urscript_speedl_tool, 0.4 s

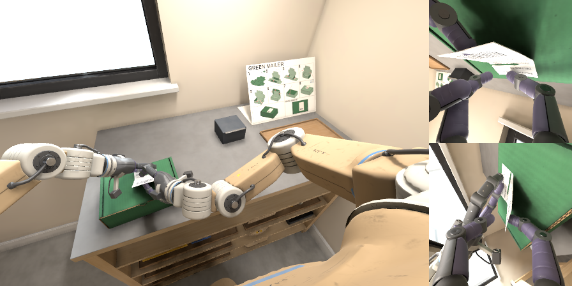R -216 464 326, -76 41 51, 18 88 -43, 20, tips 0 -18 146, 0 19 147. L -234 493 392, 37 76 54, -92 36 12, 22, tips 0 18 145, 0 -20 147. Base. Head -32 43. Camera 590, 0 69 73, 100 0 0

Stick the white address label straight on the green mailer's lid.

speedl(in_tool([-0.004, 0.001, -0.006, 0.00, 0.00, 0.00]), a=5) # right
rq_move(205) # right
set_thumb([0.000, 0.000, 0.000]) # right
set_index([0.000, 0.000, -0.001]) # right
speedl(in_tool([0.000, 0.000, 0.000, 0.00, 0.00, 0.00]), a=5) # left
rq_move(184) # left
set_thumb([0.000, 0.007, -0.001]) # left
set_index([0.000, 0.000, 0.000]) # left
set_base([0.000, 0.000, 0.000])
set_head([0.00, 0.00])
